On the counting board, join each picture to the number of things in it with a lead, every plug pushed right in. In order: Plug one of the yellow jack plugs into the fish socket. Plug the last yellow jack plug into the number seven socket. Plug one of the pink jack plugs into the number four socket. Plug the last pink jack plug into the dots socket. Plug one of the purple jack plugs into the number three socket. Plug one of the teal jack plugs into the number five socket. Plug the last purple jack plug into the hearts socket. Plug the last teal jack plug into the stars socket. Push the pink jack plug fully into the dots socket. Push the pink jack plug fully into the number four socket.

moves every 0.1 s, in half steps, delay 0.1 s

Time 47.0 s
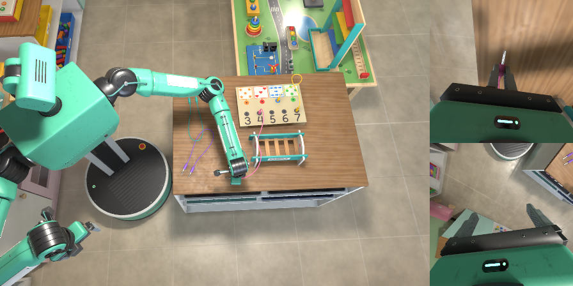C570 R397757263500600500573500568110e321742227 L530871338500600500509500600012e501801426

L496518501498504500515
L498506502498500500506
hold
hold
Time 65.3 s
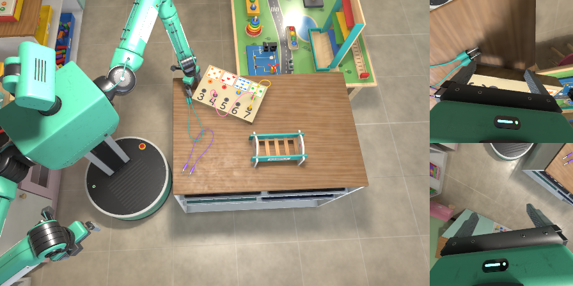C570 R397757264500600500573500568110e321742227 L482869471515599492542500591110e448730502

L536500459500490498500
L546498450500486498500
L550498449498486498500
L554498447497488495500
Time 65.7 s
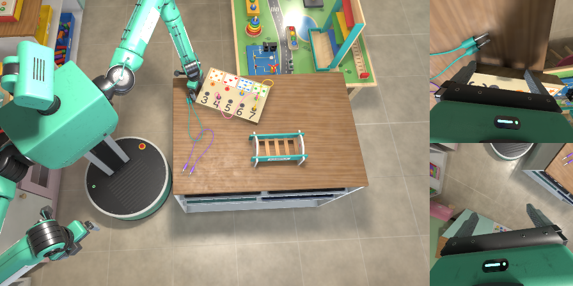C570 R396756264500600500573500568110e321742227 L488869463514599495535500594110e452733501

L558502450499488494500
L559500452497490493500
L557498454497490493500e523532493
L559500454499490494500e525532493
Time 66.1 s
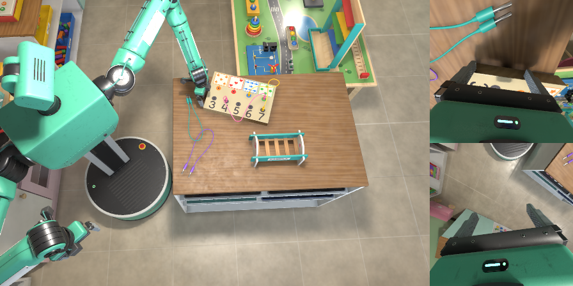C570 R396757263500600500573500568110e321743227 L498869454515599497526500597110e458739499

L557498456499490494500e528530490
L556498460497490493500
L551498467497492493500
L540496477497494492500
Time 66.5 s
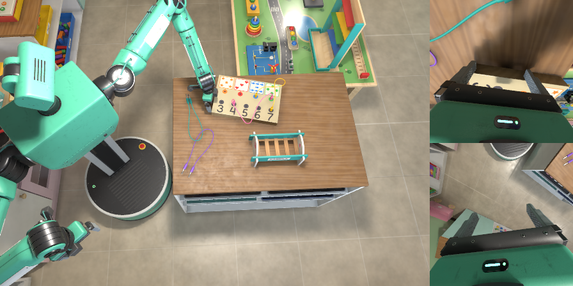C570 R397757263500600500573500568110e321743227 L506869446514599498519500598110e464744497

L531496484
hold
hold
hold
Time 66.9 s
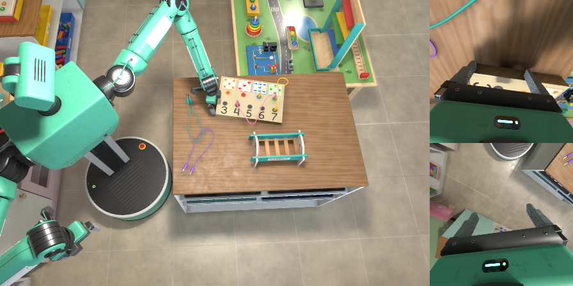C570 R397757263500600500573500568110e321742227 L509869445516599497516500599110e465745496

hold
L511498495499502496486
L517498492499500496500
L527498492
L536498487
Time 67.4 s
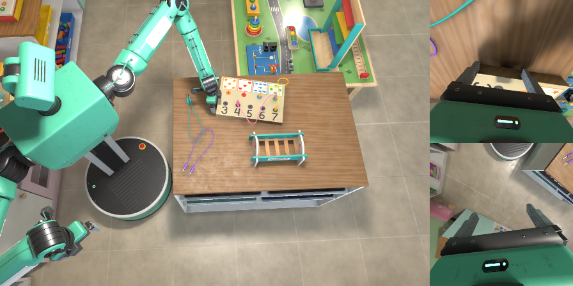C570 R396757264500600500573500568110e321742227 L510869444517599497516500599096e466745496

L547498482499498496500
L557498480499496494500
L562498477499496496500
L564498477499494496500
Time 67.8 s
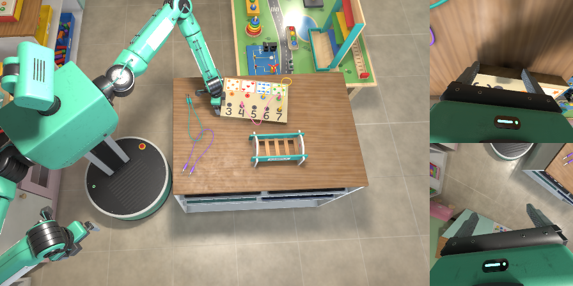C570 R396757263500600500573500568110e321743227 L517869441517599498512500599096e471747493

L564498475501494494500
L499506504502500500500
L496502501502500500500
hold
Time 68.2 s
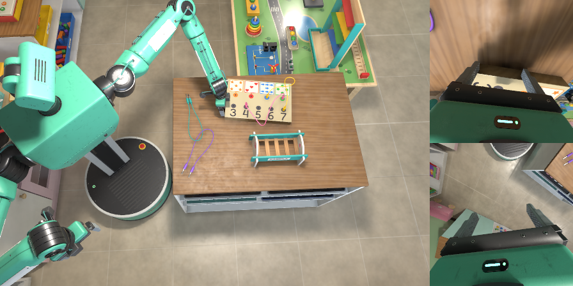C570 R397757263500600500573500568110e321742227 L520869440515599498510501599096e472748492

hold
hold
L498496502
L502496498
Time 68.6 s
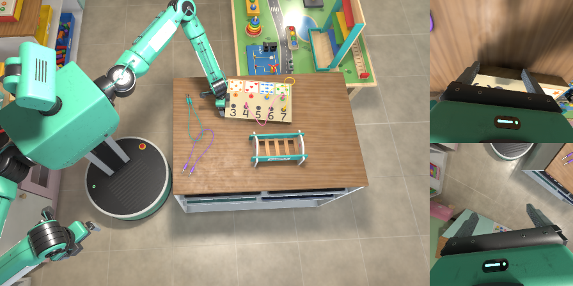C570 R397757264500600500573500568110e321742227 L520869440515599498511500599096e472748492

L507496497
L509496495
L515496494500498498500
L517496492
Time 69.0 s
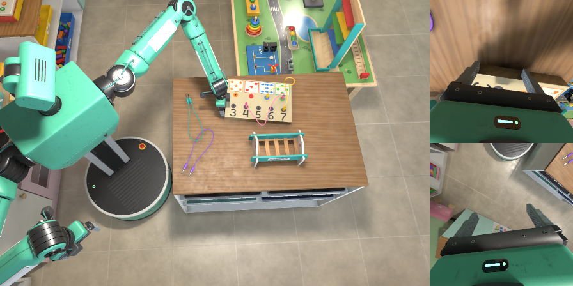C570 R397757264500600500573500568110e321742227 L520869440515599499511500599096e473748492

L519496493498498498500
L521496495
L521496495
L521496493499498496500
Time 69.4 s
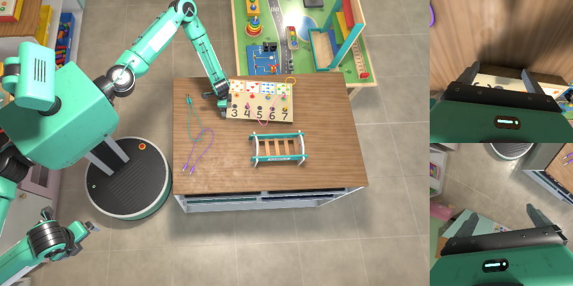C570 R397757263500600500573500568110e321742227 L522869439514599499509500600096e474749491

L521496493
L523496493
L519496495
L517496494
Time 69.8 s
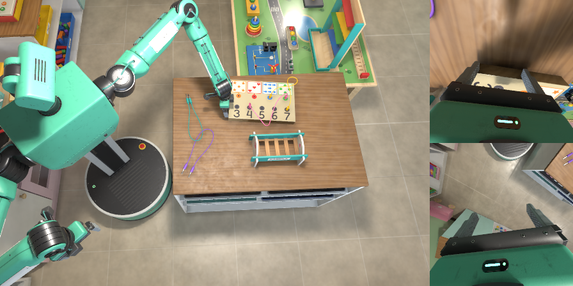C570 R397757263500600500573500568110e321742227 L526869438515599499508500600096e475749490

L515496494500500498500
L515496494
L517496494499500496500
L519498495499500496500
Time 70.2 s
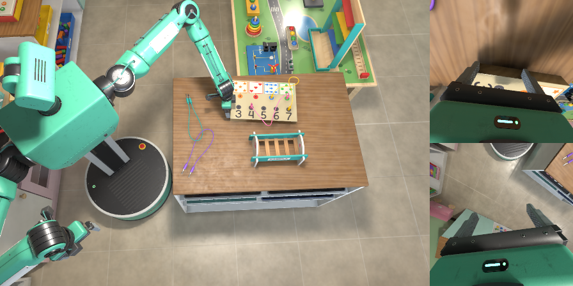C570 R397757264500600500573500568110e321742227 L527868437514599499507500600096e476750489

L521498493
L521496493499500496500
L521496493499500496500
L521496495
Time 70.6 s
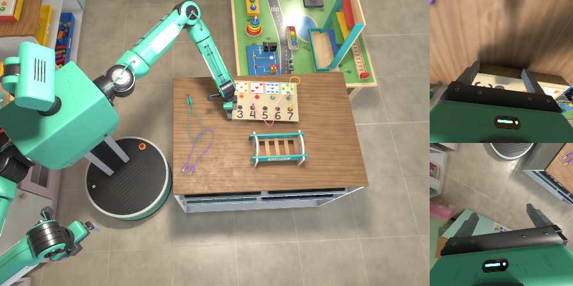C570 R397757263500600500573500568110e321742227 L529868436514599499506500600096e478750488

L521496495501500496500
L523496495
L523498493
L523496493499500496500
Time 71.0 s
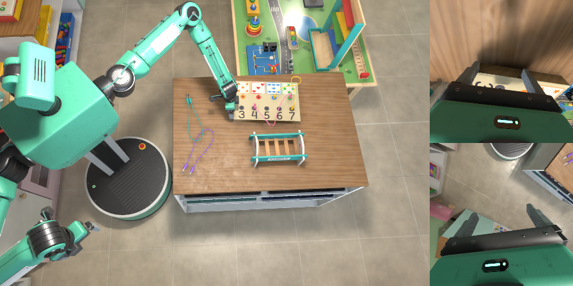C570 R397757263500600500573500568110e321742227 L532868435514599500505500600096e479751487

L521498495
L521498495
L521496495
L521496495499500494500
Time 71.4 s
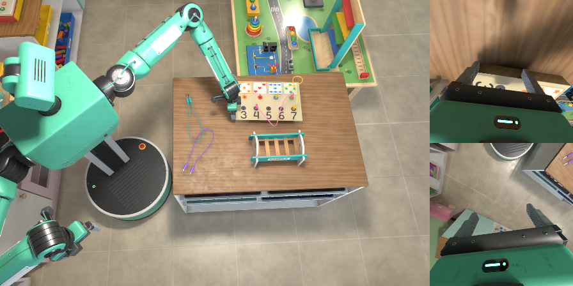C570 R397757263500600500573500568110e321742227 L534868434514599499504500600096e480752486

L519496495
hold
hold
hold
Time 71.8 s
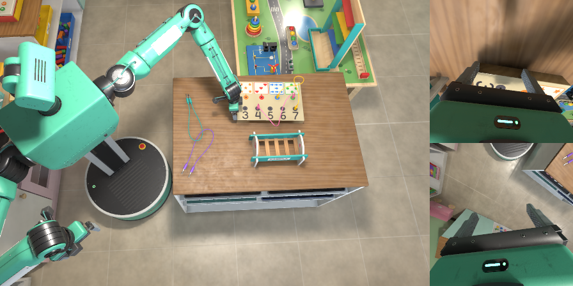C570 R397757263500600500573500568110e321742227 L536868433515599499503500600096e481752485

L504496499500502498460
L490492501500502498460
L468486497500500498460
L436468479499488508472
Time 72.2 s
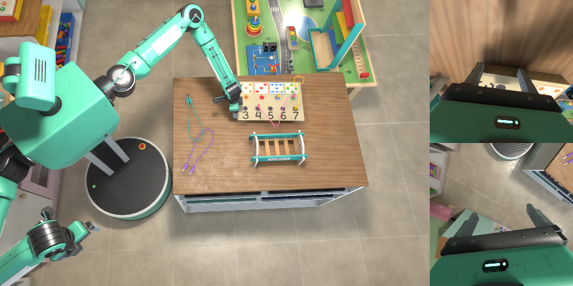C570 R397757263500600500573500568110e321742227 L535867433515599499503500600056e479751487

L418450454499474520500e486498512
L412450423498464530500e507508493
L415460399495458536500e530518476
L419474386490454539500
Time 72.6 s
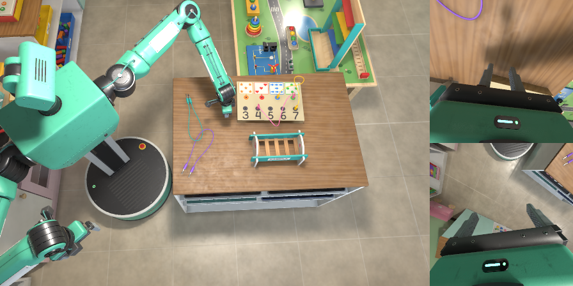C570 R396757264500600500573500568110e321743227 L518858421499600499482501598036e479752487

L422480380486454538500
L420484378485454536500
L421488376483454534500
L423494374477454533500
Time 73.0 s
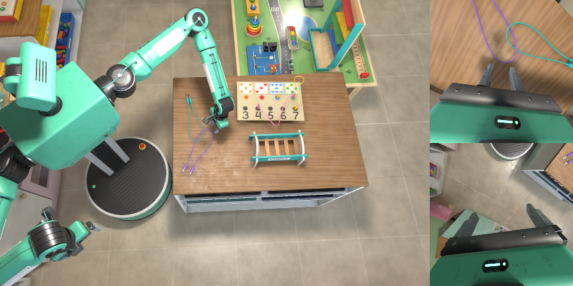C570 R397757264500600500573500568110e321742227 L502855395475596485450501587036e488756478

L425500374475452533500
L427508374472452528500
L431516377470454526500
L440528395473460522500e536532443
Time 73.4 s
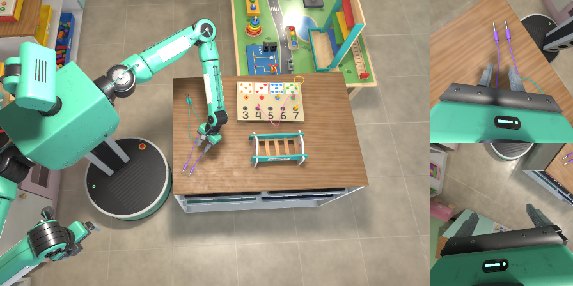C570 R397757263500600500573500568110e321742227 L487856368465583457424501564036e496761468

L453538417475466517500e532532444
L473538452483476508500
L488532484492488503500
L496518497
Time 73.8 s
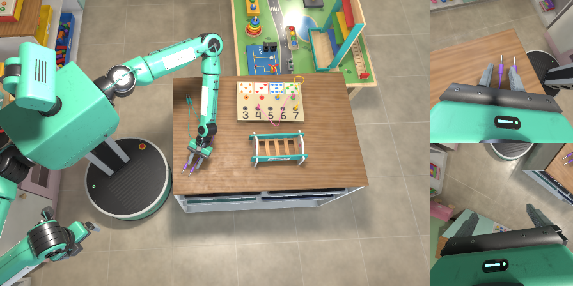C570 R397757263500600500573500568110e321742227 L479863353468572439412501547036e500766460

hold
hold
hold
L494508497500498502492
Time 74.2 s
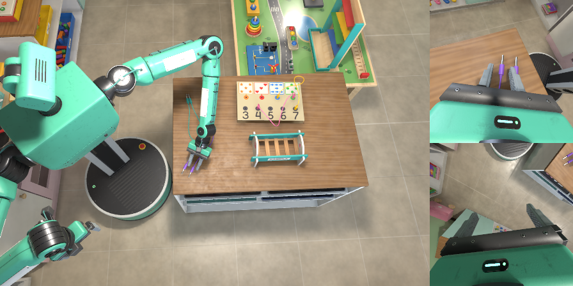C570 R397757263500600500573500568110e321742227 L479865353468572438411501546036e501767460

L490520497498496502500
L490526497498494502500
L494528497
L496522497500498500500
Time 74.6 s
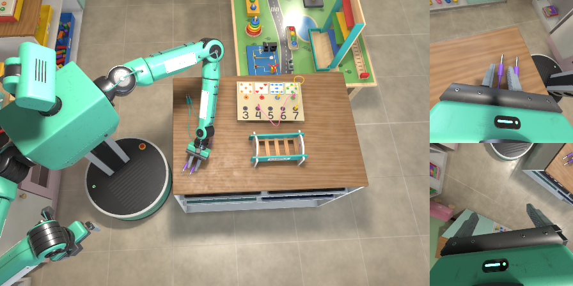C570 R397757263500600500573500568110e321742227 L478871352469571436410500544028e501770457

L496512499
L498504502
hold
hold
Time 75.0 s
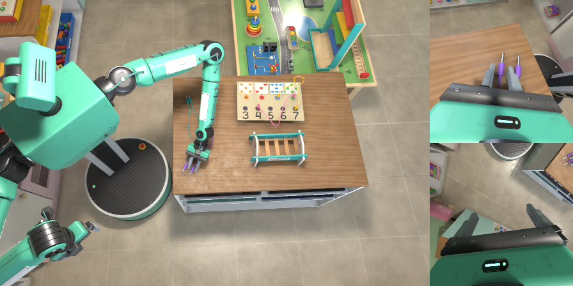C570 R397757263500600500573500568110e321742227 L477873352469571436410500543028e501772456

L500498500500500500472
hold
hold
hold
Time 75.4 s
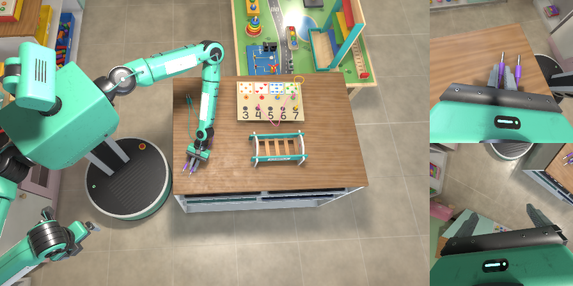C570 R397757263500600500573500568110e321742227 L478873352469571436410500543012e501772456

hold
hold
L500480502502500498500
L503460507507500497500
L520448527518502490500
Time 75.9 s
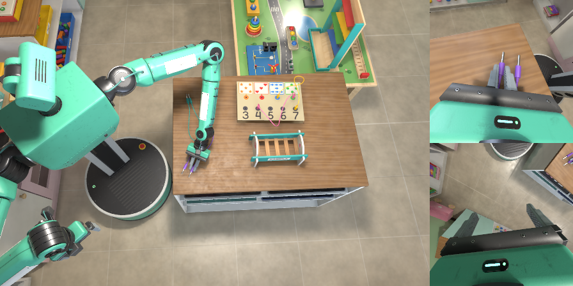C570 R397757263500600500573500568110e321742227 L478870353470572437410500543012e502768457

L540442548528502486500
L557440569537502481500
L572444587544502478500
L585448597550502475500
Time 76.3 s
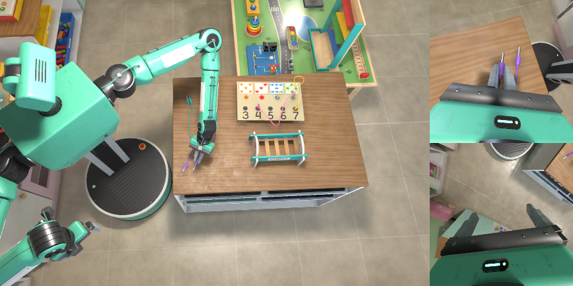C570 R397757263500600500573500568110e321742227 L488858364478587455410500544012e496759469

L591452602552502475500
L592456606552502473500
L592458608552502473500
L593460610552504473500
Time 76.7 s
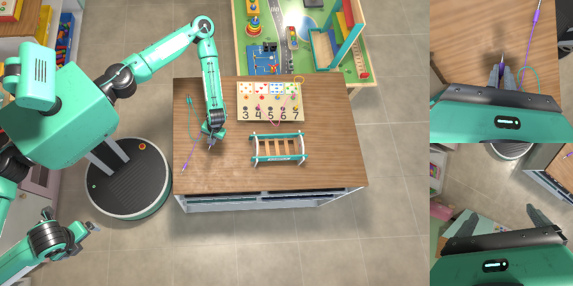C570 R397757263500600500573500568110e321742227 L507848387496599490411501545012e490756476

L595464611552504473500
L595470611552502473500
L595474611553502471500
L595480611553504471500
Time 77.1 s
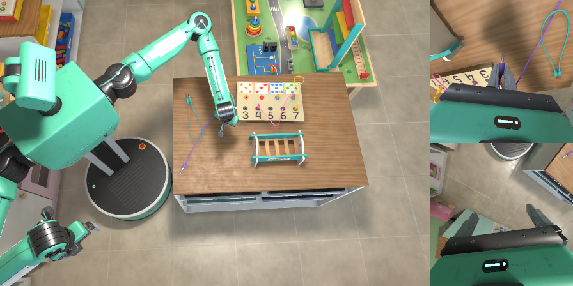C570 R397757264500600500573500568110e321742227 L528841410515595527412501547012e489755477

L593490610552504473500
L579510594546502476500
L555542566535502481500
L529556536522502489500
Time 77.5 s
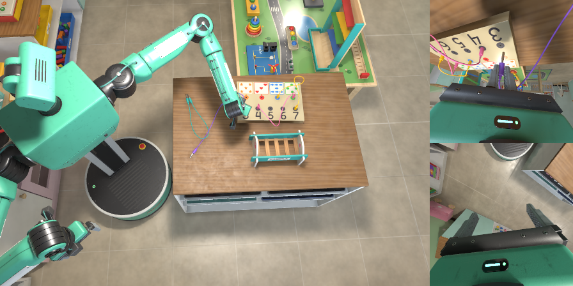C570 R397757264500600500573500568110e321742227 L546842432531576557412501548012e493757473

L508546513509502495500
L497528504
hold
L496500501
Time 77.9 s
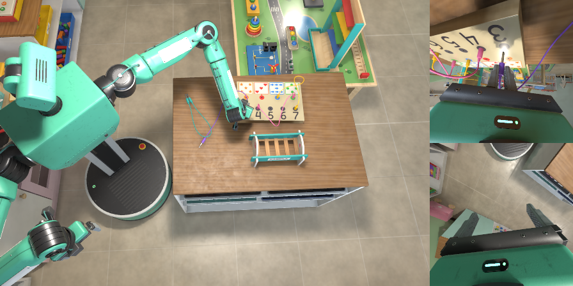C570 R397757263500600500573500568110e321742227 L549851435535571561413501549012e495759470

hold
hold
L500506500502500500500
L500514500
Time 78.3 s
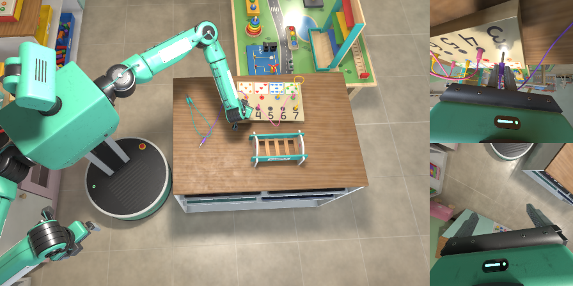C570 R397757264500600500573500568110e321742227 L549852435534571562413500549012e495759469

L498516500
L498514500500500498500e512500486
L498516500
L498520500
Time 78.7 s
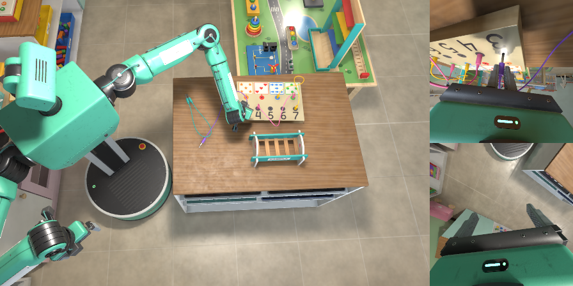C570 R397757264500600500573500568110e321742227 L549856435535570562413500549012e497760466

L496526499
L498528500
L498526500
L498526502
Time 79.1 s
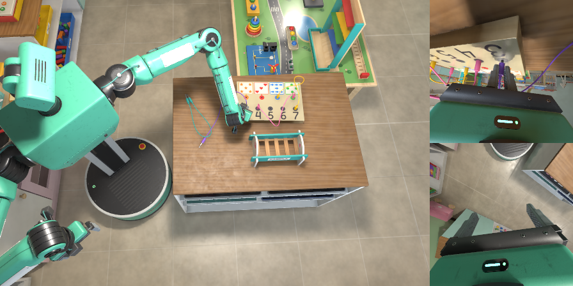C570 R397757263500600500573500568110e321742227 L549861435535570563412501548012e499761463

L498520502
L498514502
L498506502
L498498502
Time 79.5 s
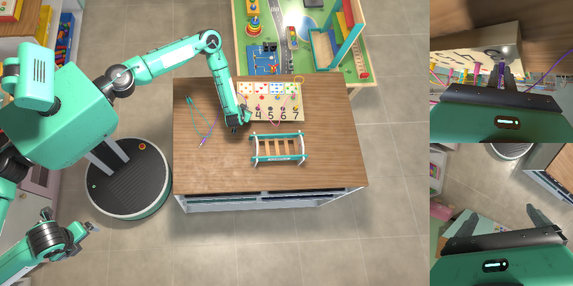C570 R396757263500600500573500568110e321742227 L549861435536569563413501548012e499762463

L498496502
hold
hold
hold
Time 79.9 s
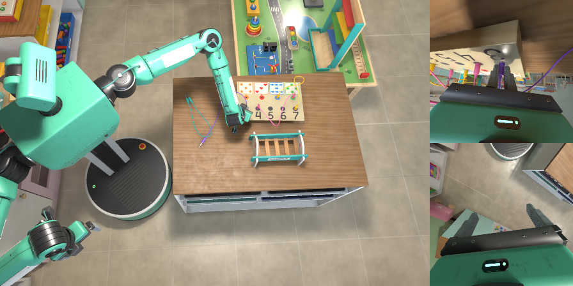C570 R397757264500600500573500568110e321742227 L549861435535570562413501549012e499762464

L498496500500500500516
hold
hold
hold
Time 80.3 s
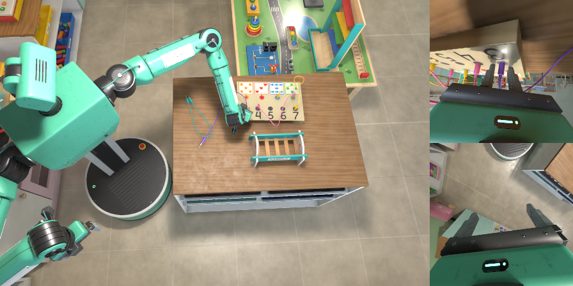C570 R397757264500600500573500568110e321742227 L549861435535570562413500549028e499762464

L496494497
L491484491
L483468479500502500500
L465446459495508503500
L451430445491516507532
